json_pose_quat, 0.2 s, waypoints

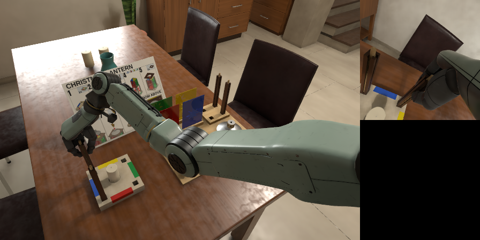R 203 678 170, -5 -2 -100, -71 71 2, 3, tips 20 40 148, 22 71 150, 8 54 76, -13 52 67. Base. Camera -152 191 809, 68 26 -69, 37 -93 1
{"arm": {"position": [0.203, 0.678, 0.170], "rotation": [0.029, 0.383, -0.923, -0.001], "gripper": 0.003, "thumb": [0.020, 0.040, 0.148], "index": [0.022, 0.071, 0.150], "middle": [0.008, 0.054, 0.076], "ring": [-0.013, 0.052, 0.067]}, "base": [0.000, 0.000, 0.000]}

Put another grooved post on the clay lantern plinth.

{"arm": {"position": [0.205, 0.680, 0.163], "rotation": [0.040, 0.382, -0.923, 0.005], "gripper": 0.000, "thumb": [0.023, 0.063, 0.140], "index": [0.025, 0.050, 0.141], "middle": [0.008, 0.053, 0.076]}}
